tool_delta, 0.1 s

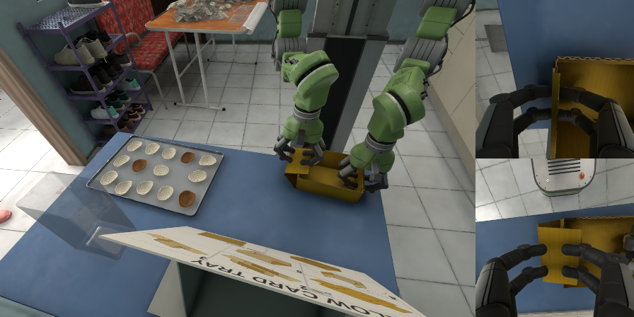R 144 494 451, 0 100 -1, 94 0 -34, 19, tips 18 -18 130, 18 17 129, -18 17 129, -18 -18 130. L 305 542 393, 0 100 -1, -95 0 33, 2, tips 18 9 126, 18 -10 127, -18 -10 127, -18 9 126. Base. Camera 555, -4 73 68, 100 5 0

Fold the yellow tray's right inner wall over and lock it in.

R500500509500500500501t500500500i500501501m500501501r500500500 L497500510500499500498t500495498i500516491m500516491r500486493 B500500500
